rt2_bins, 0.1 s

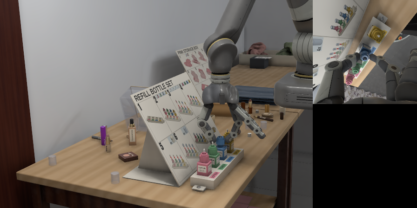R 282 342 102, 0 0 -100, -91 -42 0, 24, tips 0 -25 176, 30 124 158, 0 22 178, -30 124 158. Base. Camera -167 1629 543, 45 -86 -24, -89 -46 -3

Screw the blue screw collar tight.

0 128 128 128 128 128 111 245 128 133 126 128 127 129 128 122 125 128 126 129 128 128 128
